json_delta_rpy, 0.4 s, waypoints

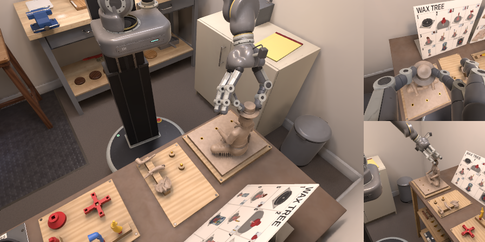R 597 231 274, 64 -18 -75, -22 -97 5, 32, tips 0 -30 176, 30 95 176, 0 26 178, -30 95 176. Camera 950 -168 774, -58 28 -76, 44 90 -1

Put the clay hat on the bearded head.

{"arm": {"position": {"x": 0.6, "y": 0.7, "z": -7.4}, "rotation": {"roll": 0.1, "pitch": -0.1, "yaw": 0.2}, "grip": 0.11, "thumb": {"thumb_x": 0.0, "thumb_y": 5.5, "thumb_z": -1.3}, "index": {"index_x": 0.0, "index_y": -0.1, "index_z": -0.1}, "middle": {"middle_x": 0.0, "middle_y": -7.7, "middle_z": -2.0}, "ring": {"ring_x": 0.0, "ring_y": -0.3, "ring_z": 0.2}}}
